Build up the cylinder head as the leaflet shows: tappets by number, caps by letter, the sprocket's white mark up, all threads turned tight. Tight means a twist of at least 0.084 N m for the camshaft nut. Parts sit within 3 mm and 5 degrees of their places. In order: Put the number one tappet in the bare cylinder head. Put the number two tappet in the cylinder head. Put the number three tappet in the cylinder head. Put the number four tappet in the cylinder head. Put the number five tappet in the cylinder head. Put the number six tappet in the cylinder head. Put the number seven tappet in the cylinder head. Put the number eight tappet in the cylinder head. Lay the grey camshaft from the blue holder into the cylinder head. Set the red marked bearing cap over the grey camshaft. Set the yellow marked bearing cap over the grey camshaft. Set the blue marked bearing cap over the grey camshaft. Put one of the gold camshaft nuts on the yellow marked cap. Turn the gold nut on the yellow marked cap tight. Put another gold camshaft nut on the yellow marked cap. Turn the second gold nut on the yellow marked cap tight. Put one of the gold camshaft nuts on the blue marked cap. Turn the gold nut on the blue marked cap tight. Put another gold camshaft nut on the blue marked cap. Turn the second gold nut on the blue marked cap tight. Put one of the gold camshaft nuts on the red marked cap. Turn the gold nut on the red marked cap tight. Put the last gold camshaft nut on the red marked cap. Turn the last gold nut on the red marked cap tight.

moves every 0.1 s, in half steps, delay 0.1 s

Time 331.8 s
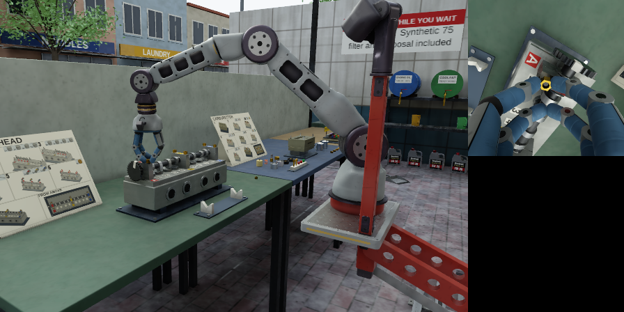C512 R431562536501600507403500525009t518488647i518513647m482507644r482494644e520472520

R515500490500622500500
R513500489500622500500
R509500487500622500500
R506500485500622498500
R502500484500622500500
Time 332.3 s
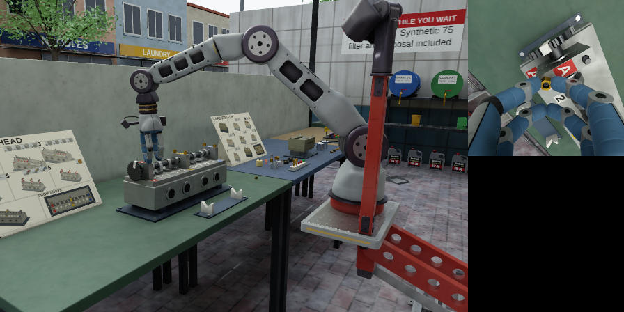C512 R434562533507600502473500596009t518488647i518513647m482507644r482494644e520472520

R500500484502622500500
R496500484502622500500
R492502485500622500500
R491500487500622500500
R487500489500622500500
